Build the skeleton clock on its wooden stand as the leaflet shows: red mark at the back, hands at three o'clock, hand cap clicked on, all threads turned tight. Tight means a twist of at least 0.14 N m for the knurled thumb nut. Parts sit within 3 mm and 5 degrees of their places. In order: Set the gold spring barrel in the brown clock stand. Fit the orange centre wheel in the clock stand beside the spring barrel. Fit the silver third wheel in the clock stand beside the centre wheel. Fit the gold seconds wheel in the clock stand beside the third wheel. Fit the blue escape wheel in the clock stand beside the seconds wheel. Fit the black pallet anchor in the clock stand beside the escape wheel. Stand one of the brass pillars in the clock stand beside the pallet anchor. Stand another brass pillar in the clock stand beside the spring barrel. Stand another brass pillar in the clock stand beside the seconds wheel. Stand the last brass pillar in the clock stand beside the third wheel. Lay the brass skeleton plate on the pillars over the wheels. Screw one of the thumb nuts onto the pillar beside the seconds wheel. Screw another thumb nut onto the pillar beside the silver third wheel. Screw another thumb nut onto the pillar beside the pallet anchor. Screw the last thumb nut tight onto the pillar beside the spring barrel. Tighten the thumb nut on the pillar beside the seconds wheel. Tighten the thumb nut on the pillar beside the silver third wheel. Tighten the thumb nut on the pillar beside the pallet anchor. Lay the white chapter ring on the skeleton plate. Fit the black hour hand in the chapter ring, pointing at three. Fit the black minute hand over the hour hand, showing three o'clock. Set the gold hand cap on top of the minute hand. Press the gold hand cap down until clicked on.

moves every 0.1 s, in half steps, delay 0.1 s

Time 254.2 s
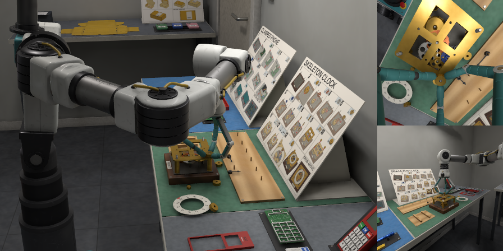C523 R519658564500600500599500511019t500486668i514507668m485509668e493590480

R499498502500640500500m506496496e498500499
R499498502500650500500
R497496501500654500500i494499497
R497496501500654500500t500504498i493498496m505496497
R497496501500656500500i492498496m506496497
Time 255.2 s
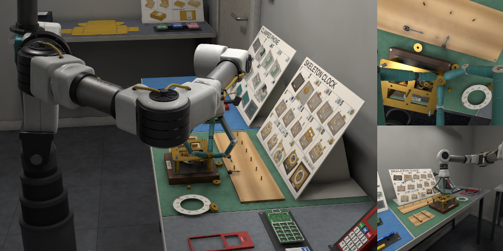C523 R520658564500600499469499405017t500486667i514506667m487508667e493591480

R496496499501656498500
R496496499500656500500e496500495
R494496501500656500500
R496496502500656500500
R496496502501656498500
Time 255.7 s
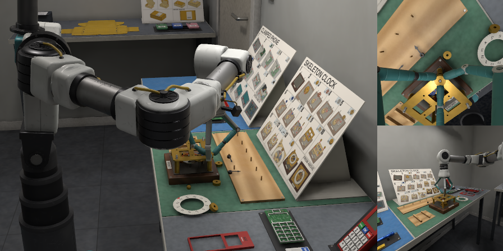C523 R520659564500600499402500479017t500485667i514506667m487508667e493591480

R496496502501656498500
R494496501501656498500i491501496m505494496e494502494
R494496501501656498500
R496496502500656500500
R496496502500656500500
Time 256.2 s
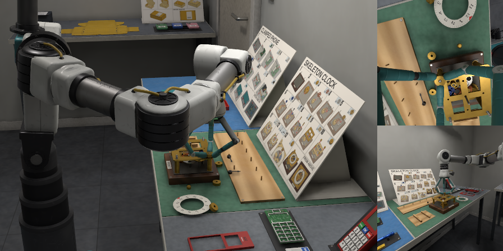C523 R519659564500600500432500573017t500485667i513507667m487508667e493592480

R496496502500656500500e498502499
R496496502500648500500
R496496502498610499500
R499496502498566499500i495498498m505492496
hold
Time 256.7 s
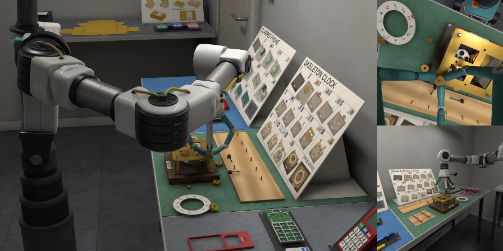C523 R519658564500600500510500600017t500485667i512507666m488510667e493593480

hold
R497498501500500500500i493500497m505491495
hold
hold
hold
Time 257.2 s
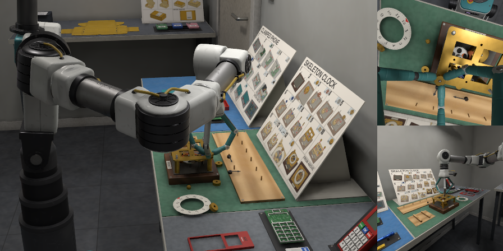C523 R519658564500600500513500599017t500485667i513507666m487510667e493593480

hold
Rt500505498i494500498m505493496
Rt500502499i497500499m502496498
Rt500499500i500500501m500500501
Ri501500500m499500500
Rt500498500i502501500m498501500
Rt500498500
Rt500497500i503502500m497501500
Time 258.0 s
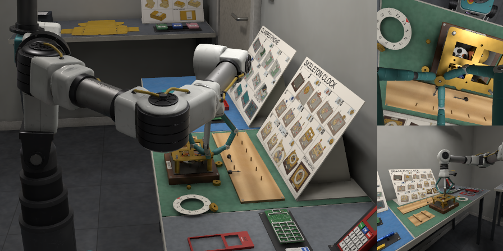C523 R519658564500600500513500599022t500483667i515507667m485511667e493593480

hold
Rt500498500i502502500m498500500
Rm499499500
Ri501501501
R498486503m499499500
R498472503
R498450503
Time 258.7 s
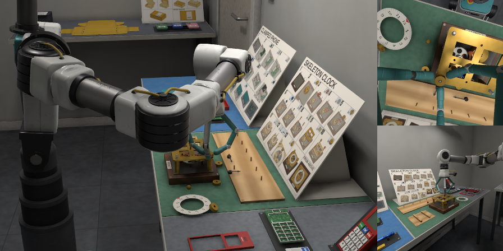C523 R519657564500600500513500599028t500480667i518510668m482511667e493592480

R498432503
R497424501
R497422501
R497440501
hold
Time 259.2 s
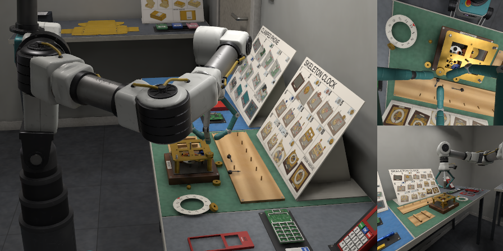C523 R519644564500600500513500599028t500480667i518510668m482511667e494588481

hold
hold
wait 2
Rt500498502i501501502m499500502
Rt500487514i510506514m490505514
Rt500461528i532519528m468518528
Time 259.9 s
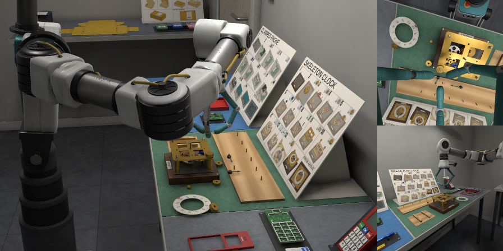C523 R519643564500600500513500599030t500479669i519510669m481511669e494587481

Rt500445529i548528529m452528529
Rt500447517i551530516m449530516
hold
Rt500482499i515509499m485509499
hold
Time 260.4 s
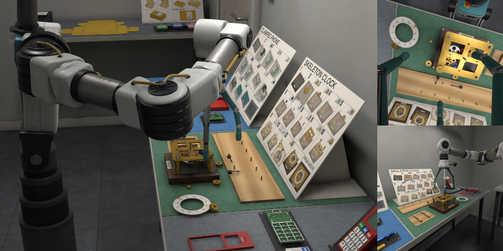C523 R519643564500600500513500599172t500410701i581547700m419547700e494587481

hold
R498468503500492500500t500503500i497498500m504498500
R498438503500480500500t500510500i492495500m509495500
R498416503500446500500t500511500i490494500m510494500e500450500
R496412502500410500500t500510500i491495500m510494500e499442502
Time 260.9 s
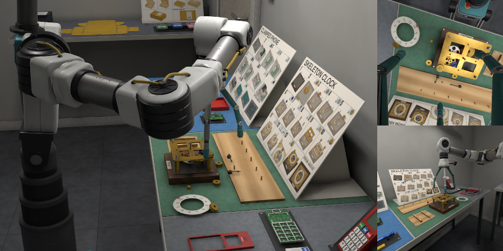C523 R519638564500600500507500600165t500411700i577545700m424544700e495584482

R497412501500382500500t500510500i491495500m510494500e496436499
R497414501500370500500t500510500i491495500m510494500e494438501
R497412501500366500500t500510500i491495500m510494500e493436503
R497414501498364499500t500510500i491495500m510494500e491430503
R498412499498362499500t500510500i491495500m510494500e489434502
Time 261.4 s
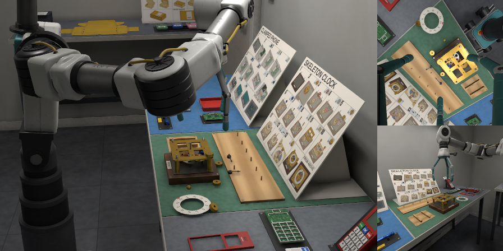C523 R519621564500600500435500576130t500428700i563536700m439535700e494571483

R502420494500362500500t500510500i491495500m510494500
R507450478499362502500t500510500i491494500m510494500
R513486466499362502500t500510500i491494500m510494500e477490473
R517524461500362500500t500510500i490494500m510494500e475508466
R516550462500362500500t500511500i490495500m510494500e474524461
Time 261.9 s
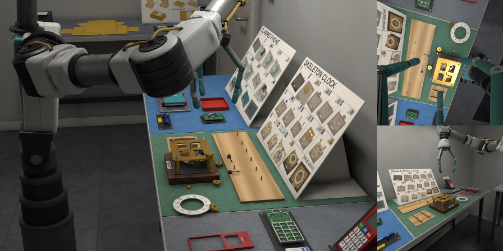C523 R521611561500600500400500495096t500444700i548528700m455526700e492565481

R513568470500360500500t500511500i490494500m510494500e480540465
R511576476500360500500t500512500i490494500m511494500e484546470
R508578481500360500500t500512500i490494500m511494500e485544473
R504580486500362500500t500513500i489494500m511494500e487542477
R501582491500362500500t500513500i489494500m511494500
